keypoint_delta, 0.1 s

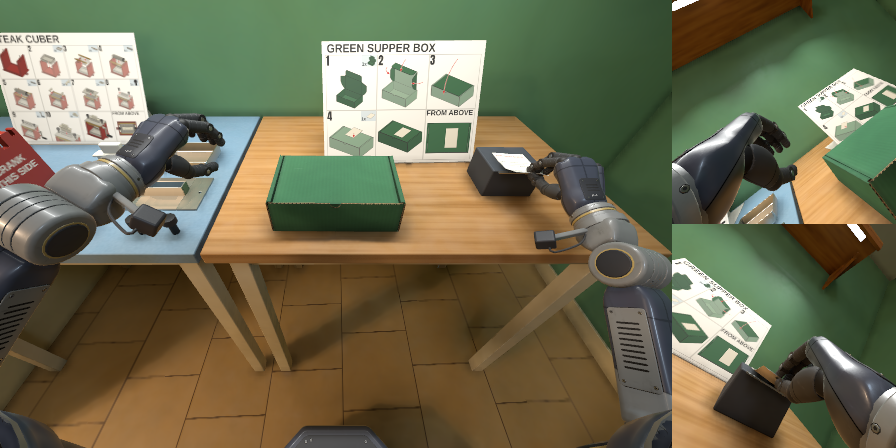R 415 315 462, 0 47 88, 0 -88 47, 0, tips 15 42 124, 20 54 125, 4 53 125, -12 50 122, -28 50 109. L -211 235 405, 30 62 73, -23 79 -57, 27, tips 15 -26 125, 21 -68 125, 4 -68 125, -13 -69 121, -27 -71 109. Base. Head 0 45. Camera 1270, 0 71 70, 100 0 0

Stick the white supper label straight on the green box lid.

R499460488500499499500499499t501510497i500494498m500496498r500499499l500500500 L500499498499504498501497503t500500500i500500500m500500500r500500500l500500500 B500500500
